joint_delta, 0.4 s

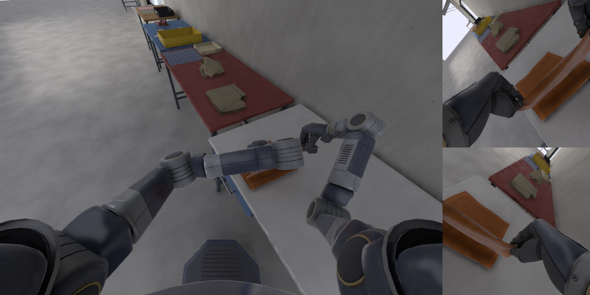R joints 37 39 -7 83 35 -97 -44, 533 -371 970, 0 0 -100, 90 44 0, 0, tips 14 37 125, 22 53 127, 2 51 126, -13 47 122, -27 49 109. L joints -22 62 -64 79 18 -109 88, 431 -154 988, 0 0 -100, -98 -18 0, 0, tips 16 -37 124, 22 -50 126, 3 -48 125, -13 -47 122, -27 -49 109. Torso joints 628. Base. Head 0 52. Camera 110 -2 1482, 62 0 -79, 0 -100 0

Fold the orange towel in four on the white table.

R509495503515503484497500t507544474i496472486m503489493r500500500l500500500 L491500503510501486504500t504462479i496525487m502512493r500500500l500500500 B500500500 E499500
